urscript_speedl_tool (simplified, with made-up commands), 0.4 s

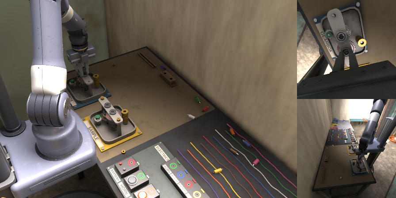R -280 813 1092, 0 100 0, 85 0 53, 15. Base. Camera 939, 1 67 75, 100 -1 0

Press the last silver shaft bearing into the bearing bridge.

speedl(in_tool([-0.001, -0.001, 0.034, 0.00, 0.00, 0.00]), a=5)
rq_move(221)
set_base([0.000, 0.000, 0.000])
